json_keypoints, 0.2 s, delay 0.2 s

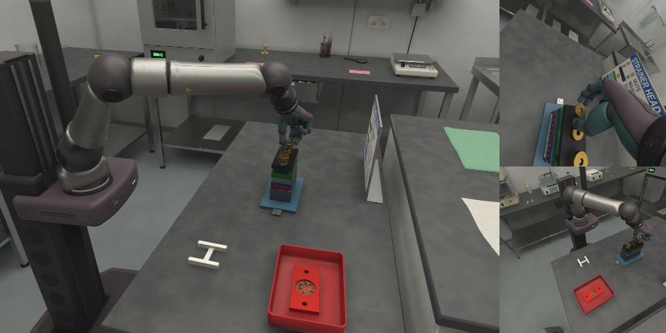R 642 94 147, 0 0 -100, 48 88 0, 35, tips 15 22 124, 24 72 125, 6 72 125, -10 40 66, -21 39 60. Base. Camera 647 -813 573, -11 87 -49, 99 13 1
{"arm": {"points": [641.3, 94.0, 266.8, 628.5, 70.0, 146.7, 655.0, 118.1, 146.9], "thumb": [15.1, 21.9, 124.4], "index": [23.7, 71.7, 125.4], "middle": [6.2, 72.0, 125.5], "ring": [-9.9, 40.4, 65.9], "little": [-21.4, 38.7, 59.7]}, "base": [0.0, 0.0, 0.000]}

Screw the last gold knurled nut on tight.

{"arm": {"points": [641.5, 94.0, 266.3, 631.3, 76.1, 146.2, 652.3, 111.9, 146.3], "thumb": [15.1, 29.0, 124.5], "index": [23.7, 64.2, 125.5], "middle": [6.2, 63.6, 125.6], "ring": [-9.9, 40.7, 65.9], "little": [-21.2, 38.6, 59.7]}, "base": [0.2, 0.0, -0.001]}
